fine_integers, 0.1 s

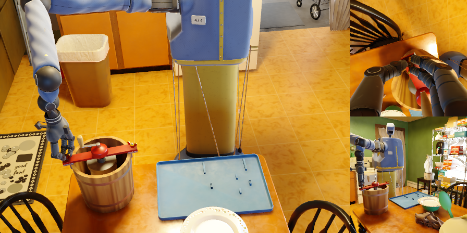R 762 -588 277, 0 0 -100, -98 20 0, 5, tips 0 -14 176, 15 13 177, -15 13 177. Base. Camera 1951 -16 1436, -77 -8 -63, -6 100 -5
76224,-58813,27740,-19822,24343,-10,489,0,-1437,17585,1517,1284,17703,-1517,1319,17743,0,0,0

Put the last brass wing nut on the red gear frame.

76250,-58801,27664,-19817,24338,-13,370,0,-1637,17685,1517,1484,17803,-1517,1519,17843,2,2,-3
